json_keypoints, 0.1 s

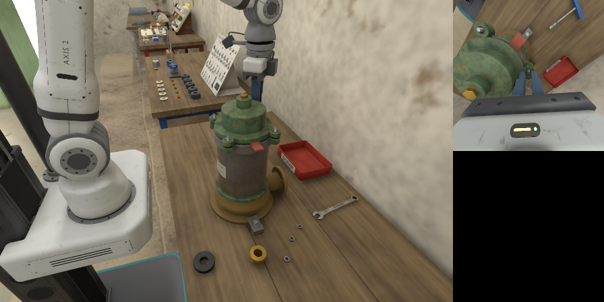R 501 68 308, 0 0 -100, 63 78 0, 12. Base. Camera 260 -515 582, 21 79 -58, 96 -26 -2
{"arm": {"points": [501.8, 67.8, 427.8, 491.3, 55.8, 307.8, 511.3, 80.8, 307.8]}, "base": [0.0, 0.0, 0.000]}

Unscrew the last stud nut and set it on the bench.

{"arm": {"points": [517.1, 53.5, 441.6, 510.4, 46.3, 321.6, 523.0, 61.8, 321.7]}}
